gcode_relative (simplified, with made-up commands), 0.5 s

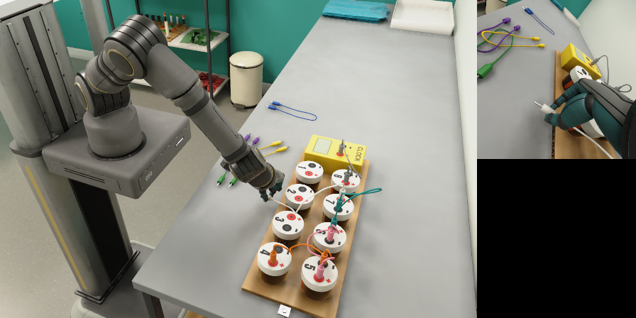R 462 65 40, -8 4 -100, 43 90 0, 2, tips 12 28 104, 13 48 105, 6 38 53. Base. Camera 659 -604 730, -30 71 -63, 92 38 -1

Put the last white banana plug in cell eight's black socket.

G91 G1 X29.4 Y21.8 Z57.2 A-6.5 B-13.9 C2.8 S0.0
